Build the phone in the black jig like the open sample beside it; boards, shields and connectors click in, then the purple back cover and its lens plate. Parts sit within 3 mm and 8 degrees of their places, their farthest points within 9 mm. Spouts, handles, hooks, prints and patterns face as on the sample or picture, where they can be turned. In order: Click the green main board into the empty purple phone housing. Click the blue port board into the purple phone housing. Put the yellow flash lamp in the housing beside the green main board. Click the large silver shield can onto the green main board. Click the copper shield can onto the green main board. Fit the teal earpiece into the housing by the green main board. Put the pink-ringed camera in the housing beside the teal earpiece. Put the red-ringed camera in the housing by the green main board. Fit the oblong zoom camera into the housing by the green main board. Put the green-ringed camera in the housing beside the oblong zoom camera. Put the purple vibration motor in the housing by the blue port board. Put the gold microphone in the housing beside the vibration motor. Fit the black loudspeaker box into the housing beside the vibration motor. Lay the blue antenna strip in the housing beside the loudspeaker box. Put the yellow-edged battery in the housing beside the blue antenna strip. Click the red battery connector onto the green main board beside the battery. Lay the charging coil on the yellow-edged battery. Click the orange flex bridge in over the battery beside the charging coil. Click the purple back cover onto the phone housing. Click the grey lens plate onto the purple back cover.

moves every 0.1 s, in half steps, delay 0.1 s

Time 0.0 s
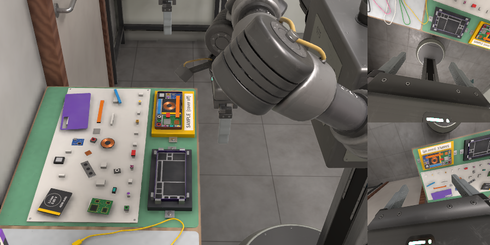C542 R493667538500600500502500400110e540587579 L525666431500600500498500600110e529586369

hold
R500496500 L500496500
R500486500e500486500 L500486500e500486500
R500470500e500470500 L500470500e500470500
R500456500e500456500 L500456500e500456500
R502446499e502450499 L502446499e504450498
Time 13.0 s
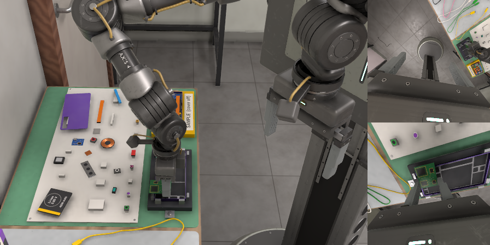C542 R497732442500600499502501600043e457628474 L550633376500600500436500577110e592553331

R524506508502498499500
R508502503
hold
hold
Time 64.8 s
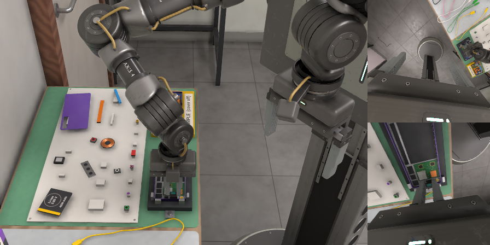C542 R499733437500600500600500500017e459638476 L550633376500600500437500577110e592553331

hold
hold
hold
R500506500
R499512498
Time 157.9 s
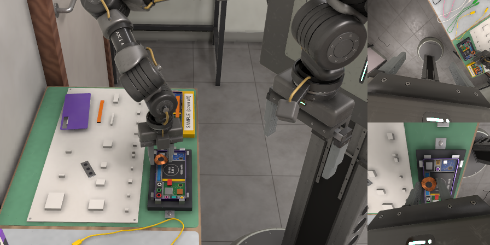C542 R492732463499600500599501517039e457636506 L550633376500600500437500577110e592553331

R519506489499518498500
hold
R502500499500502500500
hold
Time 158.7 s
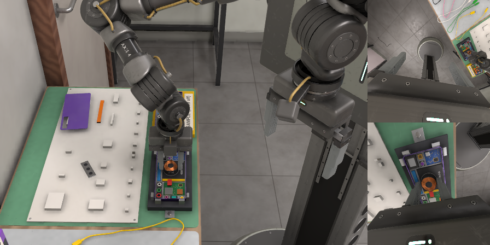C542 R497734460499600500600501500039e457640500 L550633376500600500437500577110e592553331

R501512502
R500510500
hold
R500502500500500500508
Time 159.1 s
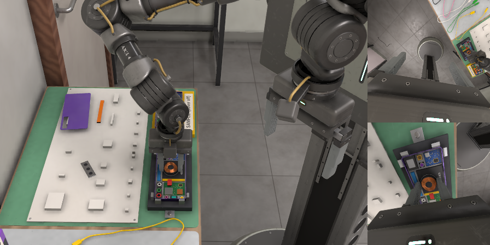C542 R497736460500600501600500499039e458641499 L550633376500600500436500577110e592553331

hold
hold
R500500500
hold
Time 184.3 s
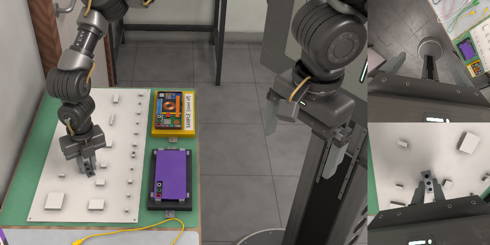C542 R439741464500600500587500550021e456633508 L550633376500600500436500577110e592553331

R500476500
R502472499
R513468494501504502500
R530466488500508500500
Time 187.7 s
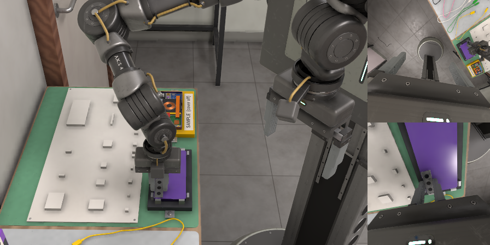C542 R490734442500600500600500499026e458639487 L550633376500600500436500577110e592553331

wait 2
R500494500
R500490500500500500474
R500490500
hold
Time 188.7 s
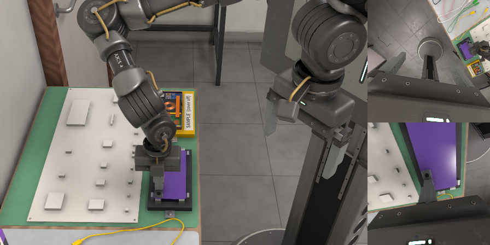C542 R490733442500600500600500499000e457638487 L550633376500600500437500577110e592553331

hold
R501504502
R501508502
R501510502
R500510500
R500514500
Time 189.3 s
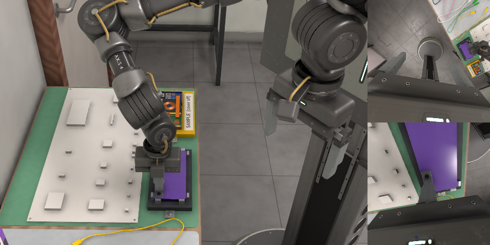C542 R490734442500600500600500499000e458639487 L550633376500600500437500577110e592553331

R500520500
R500524500
R500526500
hold
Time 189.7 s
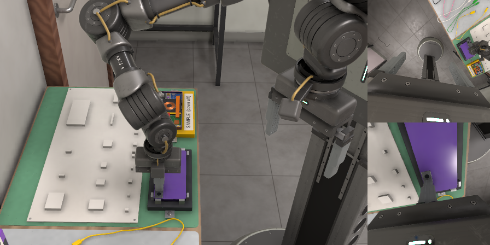C542 R490735442499600500600501499000e458640487 L551633376500600500437500577110e592553331

hold
R500514500
R500498500502500499540
R500462500500500500540e491470495
R500424500500500500540e481430489
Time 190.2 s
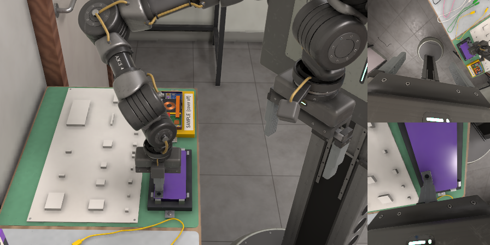C542 R490734442500600501600500499005e458640487 L550633376500600500437500577110e592553331

R500402500500500500540e478404486
R503408501500500500540e483402484
R503422501500500500540e490422489
R500438500502500499540e495444494
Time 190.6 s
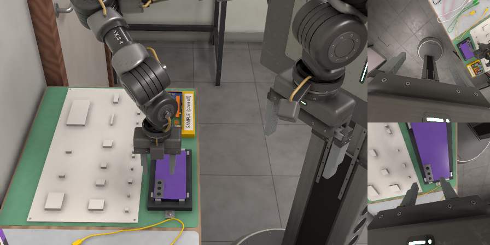C542 R490716442499600500600501499062e454624484 L550633376500600500436500577110e592553331

R498458501502500499540e497456495
R498472501e496464497
R500486500
hold
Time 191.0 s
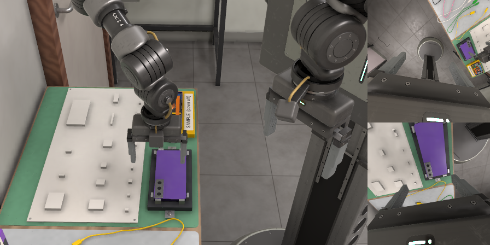C542 R490708442500600500600500499109e454614483 L550633376500600500436500577110e592553331

hold
hold
hold
hold
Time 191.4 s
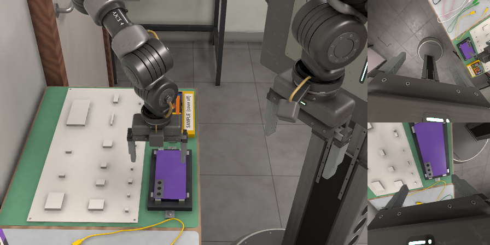C542 R490708442500600500600500499109e454613483 L550633376500600500437500577110e592553331

hold
hold
hold
hold
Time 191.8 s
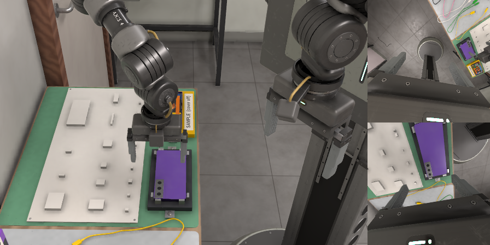C542 R490708442500600500600500499109e454613483 L550633376500600500437500577110e592553331

hold
hold
hold
hold
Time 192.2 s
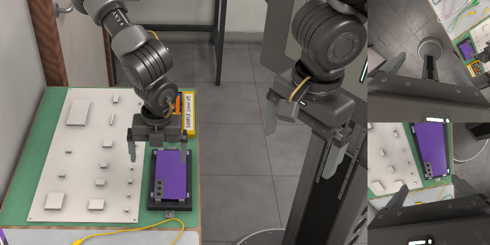C542 R490708442500600500600500499109e454613483 L550633376500600500437500577110e592553331

done
